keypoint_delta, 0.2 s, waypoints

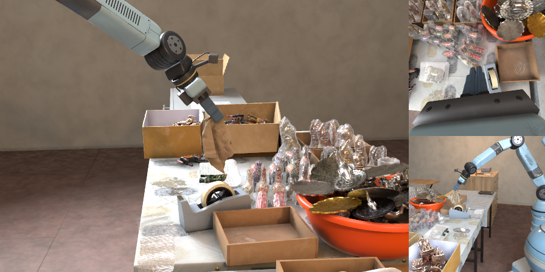R 30 281 1313, 59 79 14, 24 0 -97, 2. Camera 1306, 0 25 97, 100 1 0

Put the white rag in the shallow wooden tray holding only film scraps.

R532501456503499500503499491
